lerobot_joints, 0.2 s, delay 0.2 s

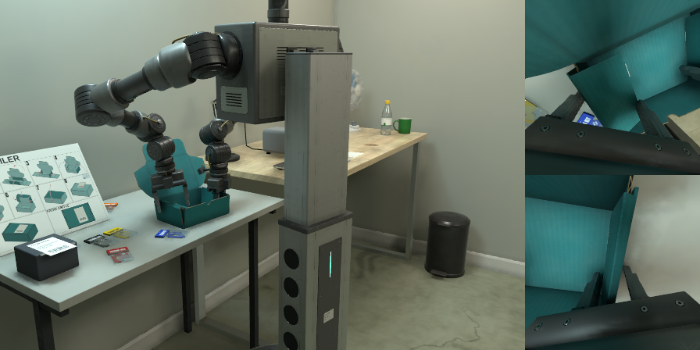R joints 65 -2 -115 86 -64 -23 152, 365 -5 15, -1 0 -100, 46 -89 -1, 40. L joints 66 34 -106 110 -61 -22 129, 370 192 63, -7 -13 -99, -50 -85 15, 88. Torso joints 884. Base. Camera -986 1016 568, 71 -66 -25, -68 -74 0
{"right_j1.pos": 65.1, "right_j2.pos": -2.5, "right_j3.pos": -115.5, "right_j4.pos": 86.3, "right_j5.pos": -63.9, "right_j6.pos": -22.9, "right_j7.pos": 151.7, "right_grip.pos": 36, "left_j1.pos": 66.2, "left_j2.pos": 34.1, "left_j3.pos": -106.2, "left_j4.pos": 109.5, "left_j5.pos": -61.4, "left_j6.pos": -21.7, "left_j7.pos": 129.5, "left_grip.pos": 80, "t1.pos": 884.4, "forward.pos": 0.0, "left.pos": 0.0, "turn_left.pos": 0.0}

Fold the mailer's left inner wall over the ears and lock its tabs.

{"right_j1.pos": 64.7, "right_j2.pos": -3.0, "right_j3.pos": -116.0, "right_j4.pos": 85.2, "right_j5.pos": -63.9, "right_j6.pos": -23.0, "right_j7.pos": 151.5, "right_grip.pos": 36, "left_j1.pos": 71.5, "left_j2.pos": 18.9, "left_j3.pos": -120.5, "left_j4.pos": 113.7, "left_j5.pos": -75.5, "left_j6.pos": -40.9, "left_j7.pos": 140.5, "left_grip.pos": 80, "t1.pos": 883.5, "forward.pos": 0.0, "left.pos": 0.0, "turn_left.pos": 0.0}
